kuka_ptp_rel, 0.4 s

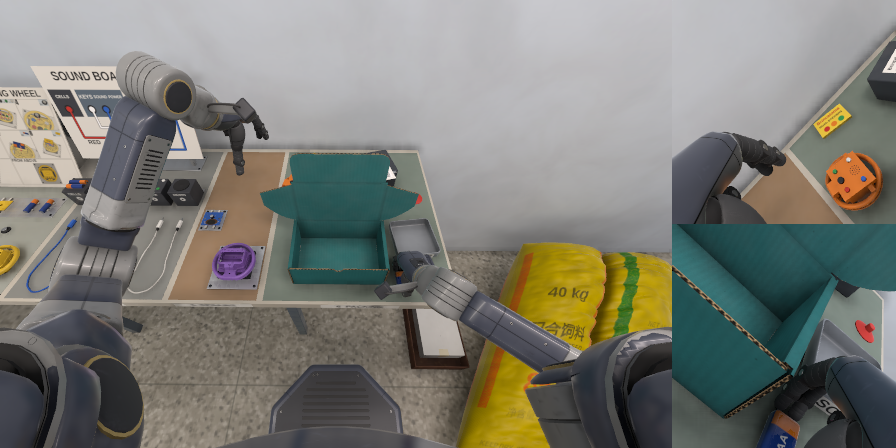R joints 84 46 -126 123 5 -69 54, 373 -172 15, 0 -3 -100, 100 7 0, 54, tips 15 13 124, 23 83 125, 6 81 125, -10 40 66, -21 39 60. L joints 37 65 -47 95 47 -92 16, 573 190 267, 7 -2 -100, -96 26 -7, 96, tips 15 12 123, 24 -105 124, 6 -106 125, -10 -40 66, -21 -39 60. Torso joints 581. Base. Head 0 54. Camera 106 0 632, 59 0 -81, 0 -100 0

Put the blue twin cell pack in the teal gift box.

R: GRIP(33.6)
R: SET_thumb({thumb_x 1.0, thumb_y 13.7, thumb_z -0.9})
R: SET_index({index_x 0.1, index_y -10.0, index_z 0.1})
R: SET_middle({middle_x 0.0, middle_y -9.4, middle_z -1.1})
R: SET_ring({ring_x 0.1, ring_y -0.8, ring_z -3.9})
R: SET_little({little_x 0.7, little_y 0.3, little_z -3.7})
